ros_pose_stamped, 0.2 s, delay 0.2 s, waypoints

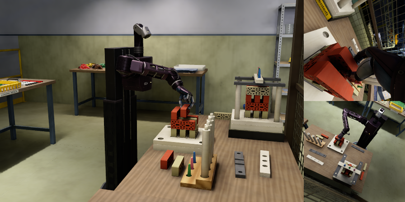R 525 -274 204, 11 -41 -91, 97 26 0, 24, tips 13 20 104, 19 57 105, 6 57 105, -8 35 47, -18 35 43. Base. Camera 1197 -1747 586, -50 84 -21, 86 51 0
pose: {position: {x: 0.5247, y: -0.2740, z: 0.2042}, orientation: {x: 0.595, y: 0.773, z: -0.134, w: 0.172}}
gripper: {position: 0.0244}
thumb: {thumb_x: 0.0126, thumb_y: 0.0201, thumb_z: 0.1041}
index: {index_x: 0.0192, index_y: 0.0571, index_z: 0.1049}
middle: {middle_x: 0.0057, middle_y: 0.0571, middle_z: 0.1051}
ring: {ring_x: -0.0081, ring_y: 0.0351, ring_z: 0.0471}
little: {little_x: -0.0182, little_y: 0.0347, little_z: 0.0427}
base: {forward: 0.0000, left: 0.0000, turn_left: 0.000}

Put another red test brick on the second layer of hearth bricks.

pose: {position: {x: 0.5244, y: -0.2736, z: 0.1868}, orientation: {x: 0.599, y: 0.771, z: -0.134, w: 0.172}}
gripper: {position: 0.0099}
thumb: {thumb_x: 0.0152, thumb_y: 0.0458, thumb_z: 0.0949}
index: {index_x: 0.0179, index_y: 0.0446, index_z: 0.1008}
middle: {middle_x: 0.0044, middle_y: 0.0447, middle_z: 0.0999}
ring: {ring_x: -0.0082, ring_y: 0.0343, ring_z: 0.0479}
little: {little_x: -0.0177, little_y: 0.0339, little_z: 0.0433}
base: {forward: -0.0005, left: 0.0004, turn_left: -0.001}
